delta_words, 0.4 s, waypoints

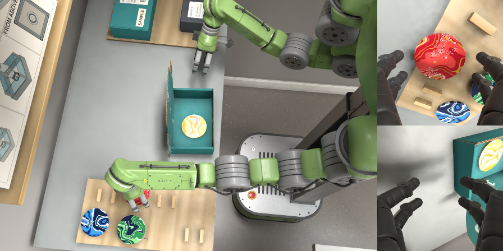R 40 1186 668, -20 91 -37, -12 -40 -91, 59, tips 18 -38 146, 18 37 146, -18 38 146, -18 -38 146. L -186 1237 211, 0 100 0, 40 0 -92, 107, tips 19 61 147, 18 -62 147, -18 -62 147, -18 62 147. Base. Camera 1287, 0 94 34, 100 0 0

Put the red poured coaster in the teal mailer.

R right 0 open 1i500500500m500499500r500499500 L down 20 near 2 tipaway 0 close 27t500489500i500518500m500519500r500482500
